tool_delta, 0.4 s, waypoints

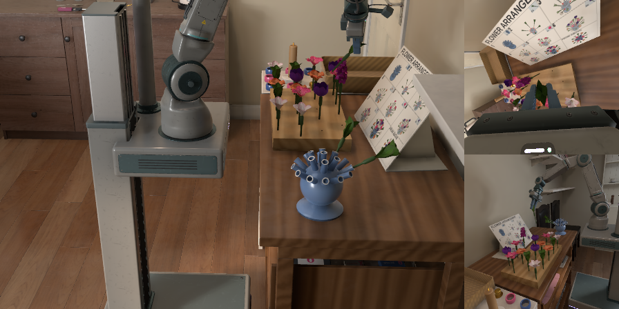R 373 543 1789, 18 88 44, -22 47 -85, 20. Base. Camera 889, 0 45 89, 100 0 0

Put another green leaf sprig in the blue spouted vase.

R513633437528479499491 B500500500
